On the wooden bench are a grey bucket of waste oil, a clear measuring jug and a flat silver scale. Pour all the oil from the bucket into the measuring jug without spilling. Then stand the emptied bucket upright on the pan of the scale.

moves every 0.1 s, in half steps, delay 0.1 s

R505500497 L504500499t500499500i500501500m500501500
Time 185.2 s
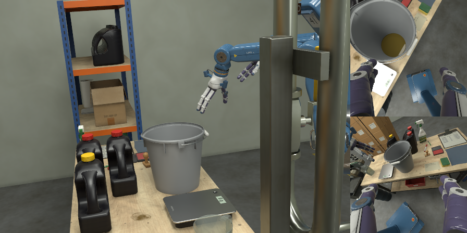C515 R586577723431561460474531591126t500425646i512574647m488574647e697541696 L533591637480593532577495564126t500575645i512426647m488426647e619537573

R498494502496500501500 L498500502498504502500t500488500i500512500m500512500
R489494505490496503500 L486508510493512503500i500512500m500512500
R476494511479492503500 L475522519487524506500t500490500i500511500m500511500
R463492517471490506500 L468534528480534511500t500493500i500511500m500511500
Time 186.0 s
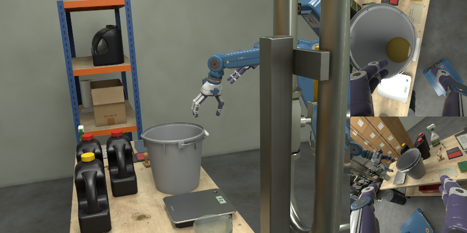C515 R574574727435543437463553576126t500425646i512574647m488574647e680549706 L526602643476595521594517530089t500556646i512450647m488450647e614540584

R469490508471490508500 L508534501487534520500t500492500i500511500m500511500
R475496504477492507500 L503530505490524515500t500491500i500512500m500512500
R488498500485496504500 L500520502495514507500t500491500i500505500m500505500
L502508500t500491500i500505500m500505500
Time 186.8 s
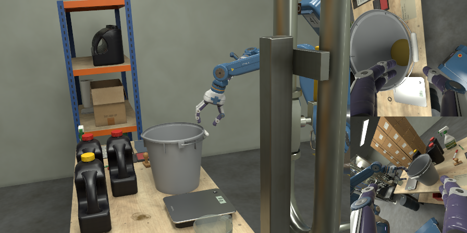C515 R567572729439526426455565561126t500425646i512574647m488574647e665561713 L526610644468593519595532505055t500539646i512467647m488467647e617540588

Lt500488499i500507499m500507499
L505496497t500500501i500496500m500496500
L507496497t500502500
hold
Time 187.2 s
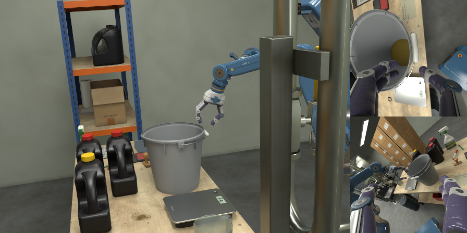C515 R566572730439526426455565561126t500425646i512574647m488574647e665561714 L526610645468593519595532505044t500532645i512470646m488470646e617540588

hold
hold
L502510500
L500522502
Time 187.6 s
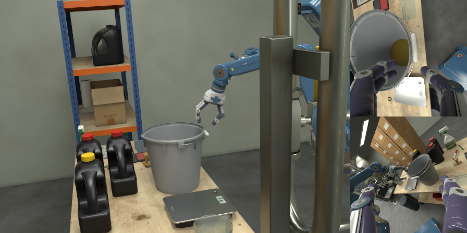C515 R566572729439526426455565561126t500425646i512574647m488574647e665561713 L526610645468593519595532505050t500534645i512467646m488467646e617540588

L499536506
L499546510
R509500495498500500500 L496558512
L492564513t500494500i500505500m500505500
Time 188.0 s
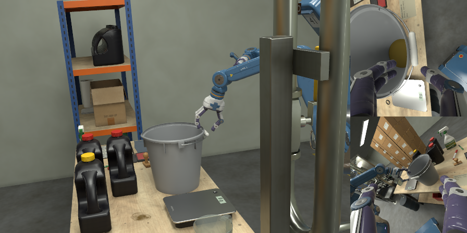C515 R567572729439526426455565561126t500425646i512574647m488574647e665561713 L525619647468593519595532505050t500534645i512467646m488467646e615541590

L490566513t500488500i500511500m500511500
L490564513t500488500i500511500m500511500
L491554509t500489500i500511500m500511500
L493546507t500496499i500502500m500502500
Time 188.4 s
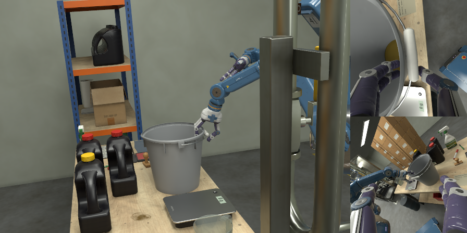C515 R567572729439526425454566560126t500425646i512574647m488574647e664561714 L522633650468593519595532506029t500523645i512477646m488477646e610545595

L495532505t500486495i500510497m500510497
L497522504t500497499i500502500m500502500
L500510500t500488496i500510497m500510497
Lt500505503i500499502m500499502
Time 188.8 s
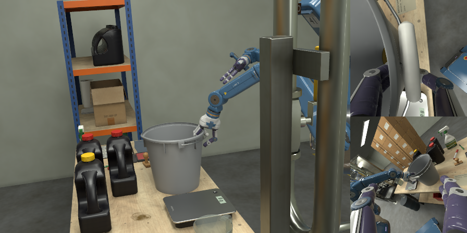C515 R567572729439526425454566560126t500425646i512574647m488574647e664561714 L520640651468593519595532505013t500514643i512484645m488484645e606548598

L504496499t500495499i500505499m500505499
Lt500501503i500501502m500501502
Li500502501m500502501
R507502495 Lt500499502i500502501m500502501
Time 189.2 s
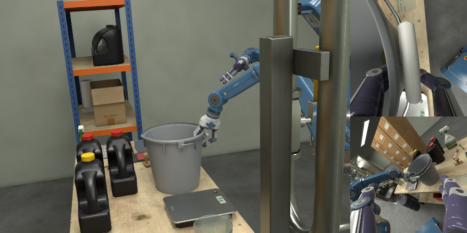C515 R567572729439526425454566560126t500425646i512574647m488574647e664561714 L520639651468593519595532506007t500512645i512487646m488487646e605548598

Lt500497500i500504500m500504500
Lt500495500i500505500m500504500
Lt500495500i500499500m500505500
Lt500490495i500508496m500508496
Lt500479487i500518491m500516491
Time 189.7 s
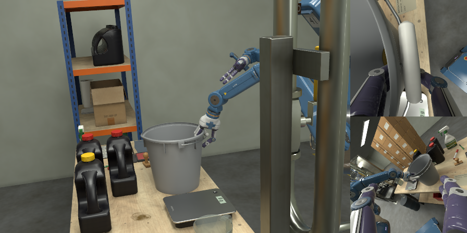C515 R567572729439526425454566560126t500425646i512574647m488574647e664562714 L520639651468593519595532506003t500509646i512488647m488490647e605548598

Lt500472480i500525487m500524487
Lm500523488
Lt500473482i500524488
hold
hold
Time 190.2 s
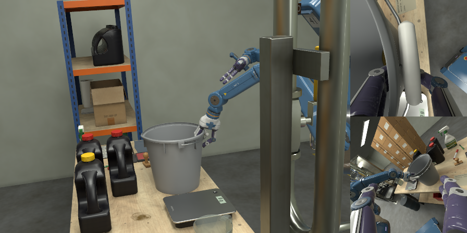C515 R566572729439526425454566560126t500425646i512574647m488574647e664562714 L520640651468593519595532506000t500507644i512490646m488491646e605548598

hold
hold
L505494497
hold
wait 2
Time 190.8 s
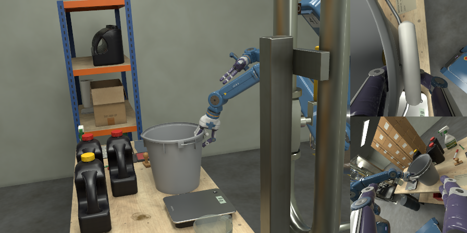C515 R566572729439526425454566560126t500425646i512574647m488574647e664562714 L520639651468593519595532506000t500507644i512490646m488491646e605548598

L505482497500502500500
L503466494498504500500
L502448486496512497500
L501436478495518495500
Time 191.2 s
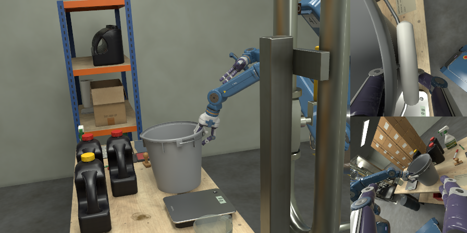C515 R566572730439526425455566560126t500425646i512574647m488574647e664562714 L520636650469593519595531503000t500507644i512490646m488491646e606547597

L501432468493524495500
L500430460492528497500
L499434451490532497500i500527486m500519490
L500438447490534497500
